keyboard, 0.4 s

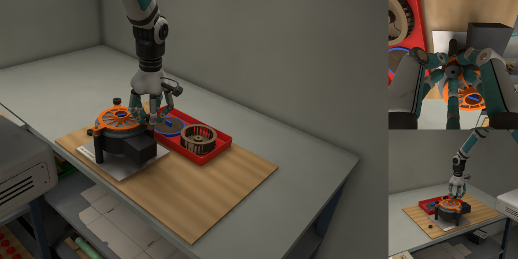R -88 501 842, 0 100 0, -100 0 6, 34, tips 0 -25 147, 24 -8 147, 15 20 147, -14 20 147, -23 -7 147. Base. Camera 652, 4 53 84, 100 -7 0

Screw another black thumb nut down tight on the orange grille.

> r1 q44 x1
